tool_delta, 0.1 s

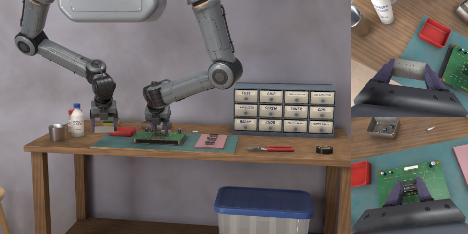R -60 448 2063, 11 81 58, 98 0 -18, 37. L -283 425 2007, -8 85 53, 99 0 14, 75. Base. Camera 1260, 0 19 98, 100 0 0

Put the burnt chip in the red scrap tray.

R500499499500500500490 L500500500500500500490 B500500500
